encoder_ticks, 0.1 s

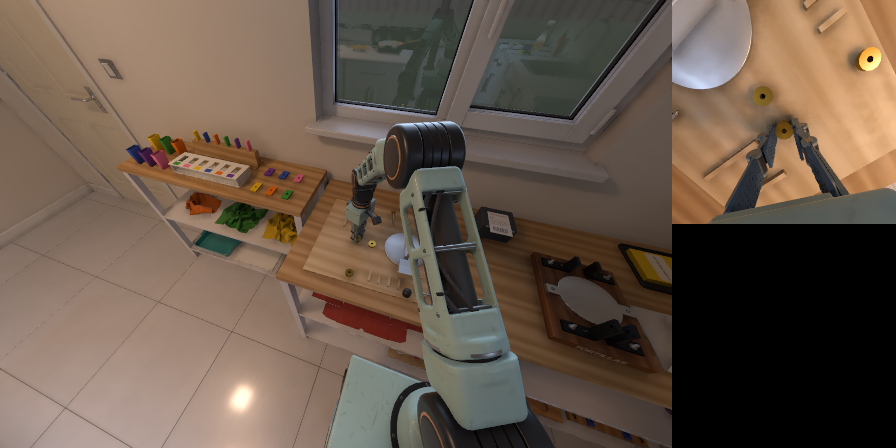R joints -27 55 1 83 -1 42 -41, 540 264 33, 0 0 -100, -93 36 0, 27. Torso joints 396. Base. Camera -6 161 730, 62 22 -75, 33 -94 0
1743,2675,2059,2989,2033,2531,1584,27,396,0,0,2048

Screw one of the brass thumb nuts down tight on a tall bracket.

1746,2662,2061,2997,2031,2536,1578,19,396,0,0,2048
